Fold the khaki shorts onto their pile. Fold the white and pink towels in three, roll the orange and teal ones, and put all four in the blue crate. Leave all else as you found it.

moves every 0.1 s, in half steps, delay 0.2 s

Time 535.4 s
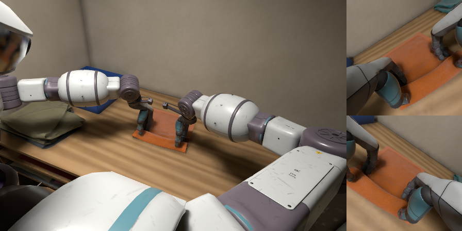C536 R521662430487596477524526593034t521531653i530585655m506585654e592577329 L479663444496596474461474412034t521469653i530415655m506415654e358600408

R500500503512498496500 L502502503512502496500m500500499
R501500504509498496500 L502498503509502496500m499500500
Lm499500500
Rm500499500 L500500500502500499500
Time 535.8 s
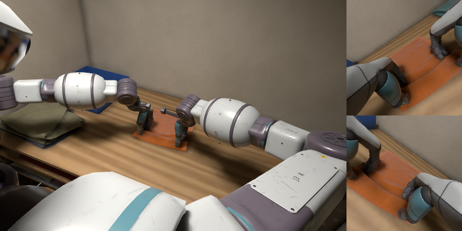C536 R521662431491599486523515596035t521531653i530585655m506586655e593578326 L480663445499599483459484410034t521469653i530415655m506415654e355600407

hold
hold
R499500498
R499500496 L499502498
R498500494 L498502497
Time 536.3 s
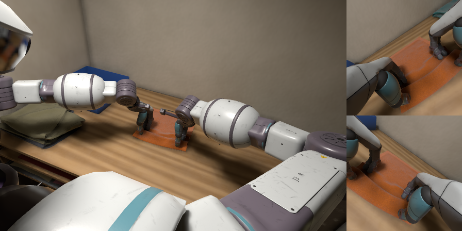C536 R521663431492599488523514596034t521531653i530585655m506586655e593578326 L480663445499599485458486410034t521469653i530415655m505414655e355600406

R497500490 L498500494
R495500486 L497500492503500500500
R494500485503500500500 L496502491
R494500485 L496502491
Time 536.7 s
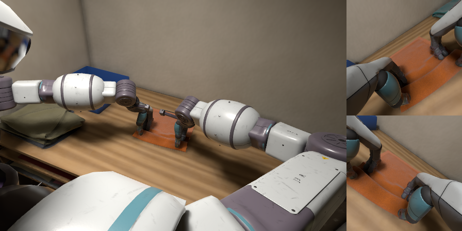C536 R521662429492599488523514596034t521531653i530585655m506586655e594578325 L479663445500599485458486410034t521469653i530415655m505414655e354600406

R495500486 L496500491
R495500486 L497500492
R496502488 L498502494502500499500
R497502492 L499502496
